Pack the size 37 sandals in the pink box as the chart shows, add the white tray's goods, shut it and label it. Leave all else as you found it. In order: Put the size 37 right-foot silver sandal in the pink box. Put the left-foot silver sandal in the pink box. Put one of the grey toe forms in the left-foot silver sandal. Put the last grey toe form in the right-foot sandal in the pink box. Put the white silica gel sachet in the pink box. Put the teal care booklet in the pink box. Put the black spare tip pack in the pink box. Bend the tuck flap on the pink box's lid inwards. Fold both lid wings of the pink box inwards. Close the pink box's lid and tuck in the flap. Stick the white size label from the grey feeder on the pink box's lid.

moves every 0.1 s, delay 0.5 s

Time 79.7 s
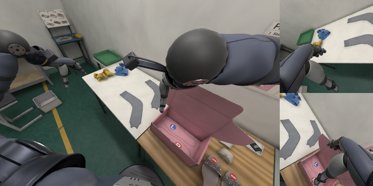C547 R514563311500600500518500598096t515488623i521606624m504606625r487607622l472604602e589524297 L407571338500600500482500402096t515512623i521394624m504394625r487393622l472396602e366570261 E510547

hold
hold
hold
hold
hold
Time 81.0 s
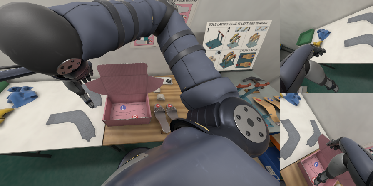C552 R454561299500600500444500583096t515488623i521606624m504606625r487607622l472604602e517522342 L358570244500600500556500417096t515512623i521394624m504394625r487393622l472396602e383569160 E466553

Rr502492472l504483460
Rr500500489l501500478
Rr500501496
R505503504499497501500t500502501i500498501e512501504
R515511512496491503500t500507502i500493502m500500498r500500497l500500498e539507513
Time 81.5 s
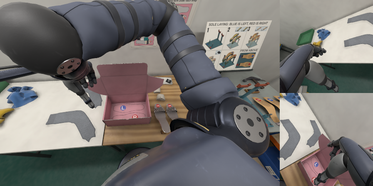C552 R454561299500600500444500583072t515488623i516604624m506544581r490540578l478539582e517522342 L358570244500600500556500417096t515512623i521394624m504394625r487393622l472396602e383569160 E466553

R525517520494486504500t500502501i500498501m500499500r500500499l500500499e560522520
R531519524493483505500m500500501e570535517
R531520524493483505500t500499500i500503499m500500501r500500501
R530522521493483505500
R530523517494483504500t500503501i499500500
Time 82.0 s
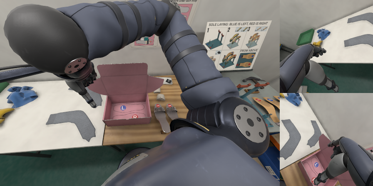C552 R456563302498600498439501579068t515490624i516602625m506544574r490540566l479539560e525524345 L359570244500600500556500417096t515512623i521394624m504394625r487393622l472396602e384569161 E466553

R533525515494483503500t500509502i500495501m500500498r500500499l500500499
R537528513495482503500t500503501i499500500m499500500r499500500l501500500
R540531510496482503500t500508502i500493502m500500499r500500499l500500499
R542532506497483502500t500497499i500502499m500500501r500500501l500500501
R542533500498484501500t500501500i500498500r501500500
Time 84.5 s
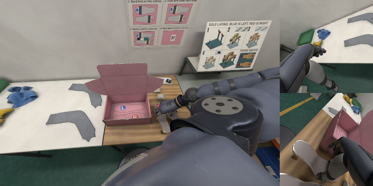C552 R537639312500600500400500493055t515499624i515595626m506544574r490540566l478539560e619539299 L358570244500600500556500417096t515512623i521394624m504394625r487393622l472396602e383569160 E466553

R500510500
R501502499
hold
Rt500507500i500494500
Rt500512500i500489500
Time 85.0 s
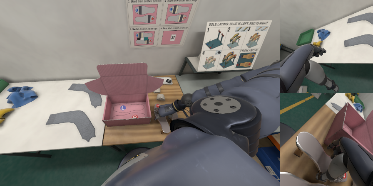C553 R537653312500600500400500493055t515499624i515595626m506544574r490540566l478539560e615547309 L358570244500600500556500417096t515512623i521394624m504394625r487393622l472396602e383569160 E466553

Rt500512500i500489500
Rt500511500i500489500
Rt500499500
Rt500507500i500493500m500500499r500500499l501500499
Rt501519498i502482498m500500497r500500497l501500497
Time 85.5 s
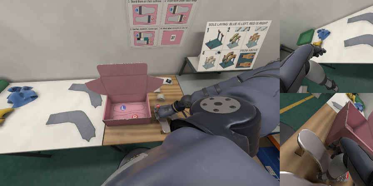C553 R537653312500600500400500493046t515505624i515589626m506544574r490540566l478539560e614547309 L358570244500600500556500417096t515512623i521394624m504394625r487393622l472396602e383569160 E466553

Rt502531495i503474495
Rm500500497r500500497l501500497
Rt502531493i502471493m500500497r500500497l501500498
Rm500500497l501500498
Rm500500497r500500497l500500498
Rt502530494m500500497l500500498
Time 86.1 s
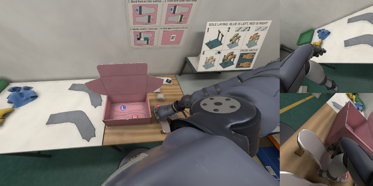C552 R537653312500600500400500493036t515511625i515581626m506544572r490540564l479539557e615547309 L358570244500600500556500417096t515512623i521394624m504394625r487393622l472396602e383569160 E466553

R500497500
R500490500m500500497r500501497l500501498
R500480500
R500467499e511484475
R500459500i504471494m500501498r499501499l500501499e513481468
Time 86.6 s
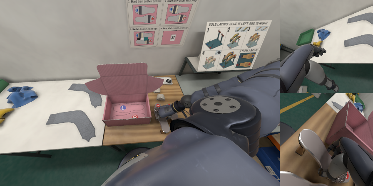C553 R537653312500600500400500493035t515512624i514581625m506544568r490540560l479539554e615547309 L358570244500600500556500417096t515512623i521394624m504394625r487393622l472396602e383569160 E466553

R499457500e511481468
R499464499e507486474
R499481500t501530494r500502499l500501499
R500495500
hold
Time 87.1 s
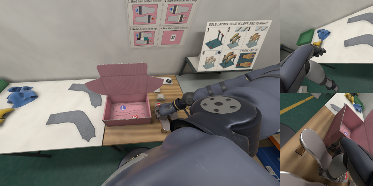C553 R537643312500600500400500493036t515512624i514581625m506544564r490541557l479540552e619540299 L358570244500600500556500417096t515512623i521394624m504394625r487393622l472396602e383569160 E466553

hold
R500498500 L500499499
R500494500e500494500 L500494499e500494500
R500487500e500487500 L500487500e500487500
R500480500e500481499 L500480500e500480500
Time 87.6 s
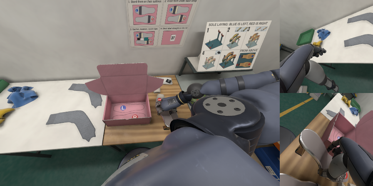C553 R537631312500600500400500493036t515512624i515581625m506545563r490543556l478542551e621536292 L358570244500600500556500417096t515512623i521394624m504394625r487393622l472396602e383569160 E466553

R500474500e501477496 L500475500e499476500
R500474500e501477497 L500475500e499476500
R500477500e500478499 L500477500e500478500
R500478500e500478500 L500479500e500479500
R500478500e500479499 L500479500e500479500
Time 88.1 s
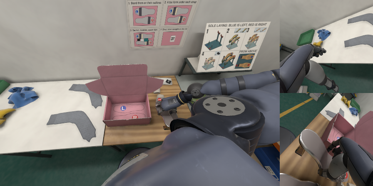C553 R537630312500600500400500493036t515512624i515581625m506545563r490543556l478542551e621536292 L359569244500600500556500417096t515512623i521394624m504394625r487393622l472396602e383568160 E466553

R500479499e500479499 L500479500e500480500
R500480499e500480500 L500480499e500480500
R500480500e500480500 L500481499e501481500
R500483500e499481503 L500484500e501483500
R500489500e499485505 L500490500e502488499
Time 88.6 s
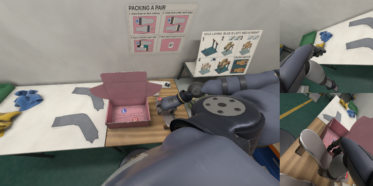C553 R537629312500600500400500493036t515512624i515581625m506545563r490543556l478542551e621536291 L359568244500600500556500417096t515512623i521394624m504394625r487393622l472396602e383567160 E466553

Le502495498
hold
hold
hold
hold
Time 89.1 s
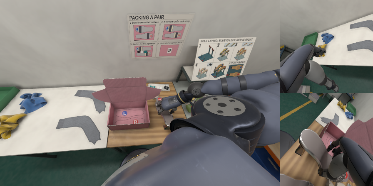C552 R537630312500600500400500493036t515512624i515581625m506545563r490543556l478542551e621536292 L359569244500600500556500417096t515512623i521394624m504394625r487393622l472396602e383568160 E466553

R492501505496507499500
R484503510492514498500
R481503513491516497500
R481503512491516497500
R481502512491517497500
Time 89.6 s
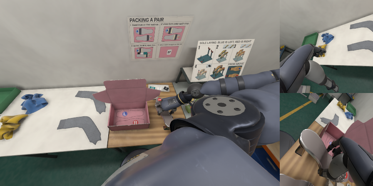C552 R537631312500600500400500493036t515512624i515581625m506545563r490543556l478542551e621537293 L359570244500600500556500417096t515512623i521394624m504394625r487393622l472396602e383569160 E466553

R482503511491517497500
R482503511492517497500
R482503511492517497500
R481502511492517497500
R479502509494517496500
